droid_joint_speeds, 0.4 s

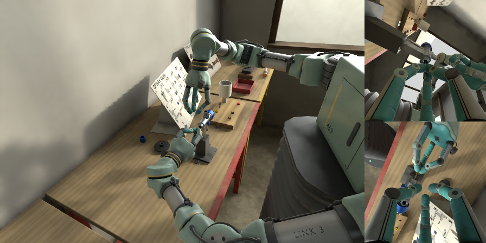R joints 84 45 -65 106 -126 117 -143, 500 -188 237, 10 26 -96, 96 -28 3, 16, tips 0 -16 146, 14 8 147, -14 8 147. L joints 59 13 -71 66 -50 71 -53, 487 -142 166, -32 -95 0, 82 -27 49, 0, tips 0 8 146, 7 -2 146, -9 1 147. Torso joints 407. Base. Camera 384 469 644, 20 -80 -57, -98 -21 -6

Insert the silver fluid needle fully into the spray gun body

[0.00, 0.00, 0.00, 0.00, 0.00, 0.00, 0.00, 0.89, 0.000, 0.000, 0.000, 0.000, 0.000, 0.000, 0.000, 0.000, 0.000, 0.00, -0.06, 0.00, -0.02, -0.01, -0.04, 0.02, 1.00, 0.000, 0.000, 0.000, 0.000, 0.000, 0.000, 0.000, 0.000, 0.000, 0.000, 0.000, 0.000, 0.000]
